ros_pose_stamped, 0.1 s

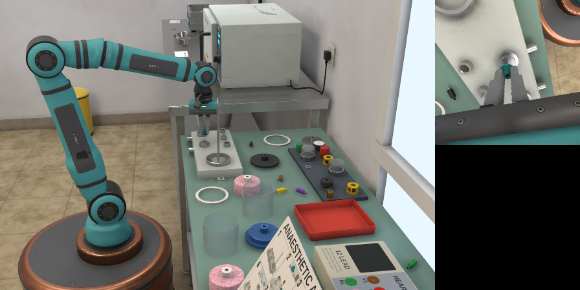R 423 172 99, 0 0 -100, -100 -10 0, 12. Base. Camera 685 -1605 849, -11 90 -41, 99 11 -1
pose: {position: {x: 0.4228, y: 0.1722, z: 0.0995}, orientation: {x: -0.740, y: 0.672, z: 0.000, w: 0.000}}
gripper: {position: 0.0118}
base: {forward: 0.0000, left: 0.0000, turn_left: 0.000}

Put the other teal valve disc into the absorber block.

pose: {position: {x: 0.4217, y: 0.1722, z: 0.0902}, orientation: {x: -0.740, y: 0.672, z: 0.001, w: 0.000}}
gripper: {position: 0.0094}
